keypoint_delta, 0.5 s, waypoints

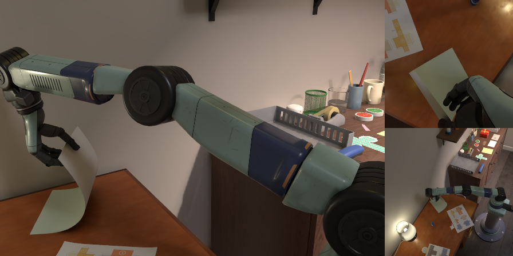R -301 370 855, 71 60 36, -54 80 -27, 22, tips 15 29 124, 21 66 125, 4 65 125, -12 63 121, -28 65 110. Camera 1278, 0 34 94, 100 1 0

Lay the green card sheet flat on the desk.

R503509500494519498463535483t500491500i500509500m500509500r500512500l501511499
